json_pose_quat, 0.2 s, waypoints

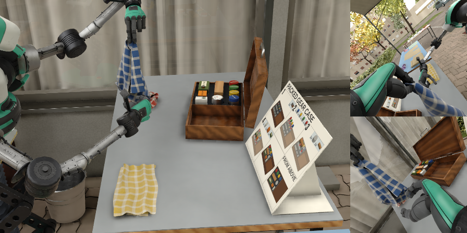R 522 137 1009, -43 89 -18, 90 44 1, 37, tips 15 21 125, 23 72 126, 6 72 126, -10 40 66, -22 39 59. L 533 249 1215, 3 -35 -94, -7 93 -35, 0, tips 13 -38 125, 25 -48 125, 6 -49 125, -10 -43 56, -22 -42 51. Base. Camera 621 -1340 1702, 4 89 -46, 100 -6 -3
{"right": {"position": [0.522, 0.137, 1.009], "rotation": [0.542, -0.402, -0.653, -0.345], "gripper": 0.037, "thumb": [0.015, 0.021, 0.125], "index": [0.023, 0.072, 0.126], "middle": [0.006, 0.072, 0.126], "ring": [-0.010, 0.040, 0.066], "little": [-0.022, 0.039, 0.059]}, "left": {"position": [0.533, 0.249, 1.215], "rotation": [0.007, -0.039, 0.984, -0.176], "gripper": 0.000, "thumb": [0.013, -0.038, 0.125], "index": [0.025, -0.048, 0.125], "middle": [0.006, -0.049, 0.125], "ring": [-0.010, -0.043, 0.056], "little": [-0.022, -0.042, 0.051]}, "base": [0.000, 0.000, 0.000]}

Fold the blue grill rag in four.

{"right": {"position": [0.521, 0.138, 1.010], "rotation": [0.545, -0.399, -0.653, -0.344], "gripper": 0.036, "thumb": [0.015, 0.020, 0.124], "index": [0.023, 0.073, 0.126], "middle": [0.006, 0.073, 0.126]}, "left": {"position": [0.531, 0.249, 1.215], "rotation": [0.003, -0.021, 0.985, -0.172], "gripper": 0.001, "thumb": [0.017, -0.056, 0.119], "index": [0.022, -0.040, 0.122], "middle": [0.005, -0.042, 0.122], "ring": [-0.010, -0.044, 0.056], "little": [-0.021, -0.042, 0.051]}}
